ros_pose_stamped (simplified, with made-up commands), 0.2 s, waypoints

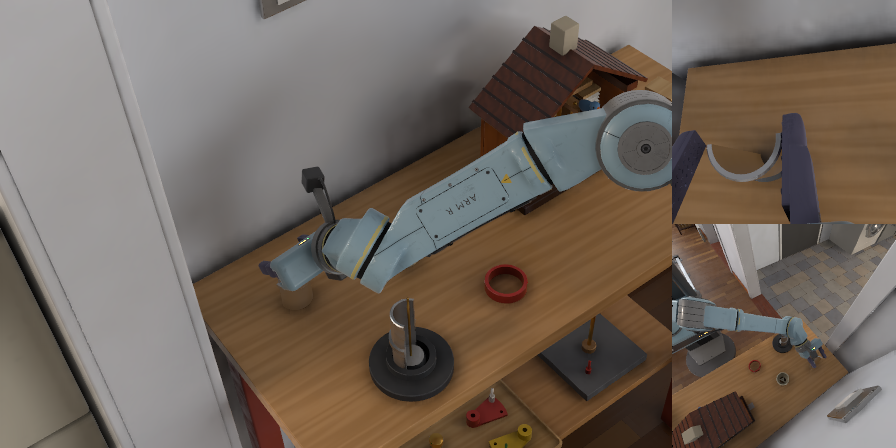R 683 498 98, 81 8 -58, 10 -99 0, 56. Camera -135 897 1080, 60 -34 -72, -56 -82 -9
pose: {position: {x: 0.6826, y: 0.4985, z: 0.0978}, orientation: {x: -0.887, y: -0.046, z: -0.459, w: 0.024}}
gripper: {position: 0.0561}

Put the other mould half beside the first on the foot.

pose: {position: {x: 0.6826, y: 0.4984, z: 0.0980}, orientation: {x: -0.887, y: -0.046, z: -0.459, w: 0.024}}
gripper: {position: 0.0501}
